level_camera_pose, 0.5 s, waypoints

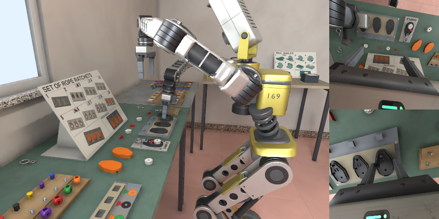R 3 384 1094, -13 99 3, 21 0 98, 49. L -78 156 979, 0 100 0, -29 0 -96, 110. Base. Camera 425, 0 31 95, 100 0 0
R501596523487599503521500598049 L480539495500600500471500404110 B500500500

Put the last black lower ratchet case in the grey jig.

R501597524487599503521500598043
